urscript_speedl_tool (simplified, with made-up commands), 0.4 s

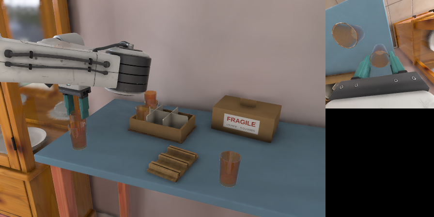R -288 382 853, 0 100 0, -89 0 45, 52. Base. Camera 461, 0 39 92, 100 0 0

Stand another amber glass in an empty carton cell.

speedl(in_tool([-0.002, -0.003, -0.034, 0.00, 0.00, 0.00]), a=5)
rq_move(129)
set_base([0.000, 0.000, 0.000])
